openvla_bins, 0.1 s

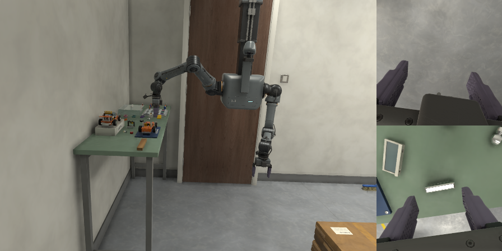R -246 -83 1918, -5 97 24, -3 -25 97, 68. L 505 345 1750, -5 97 25, -100 -5 2, 94. Base. Camera 1325, 5 -97 -25

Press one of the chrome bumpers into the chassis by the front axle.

128 135 130 128 128 128 184 128 128 128 128 128 128 255 128 128 128
